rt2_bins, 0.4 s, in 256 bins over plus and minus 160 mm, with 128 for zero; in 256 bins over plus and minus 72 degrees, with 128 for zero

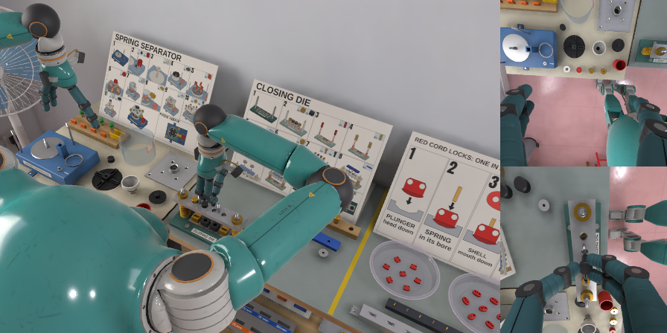R 387 -31 961, 0 0 -100, -100 1 0, 8, tips 0 -13 145, 12 12 146, -12 12 146. L 309 321 1128, 0 0 -100, 0 -100 0, 126, tips 0 75 145, 12 -74 147, -12 -74 147. Base. Camera -232 -458 1794, 63 33 -70, 49 -87 3

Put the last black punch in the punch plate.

0 128 128 118 128 128 128 255 128 128 128 128 128 128 128 128 128 128 128 128 128 128 128 0 128 128 128 128 128 128 128 128 128 128 128 128
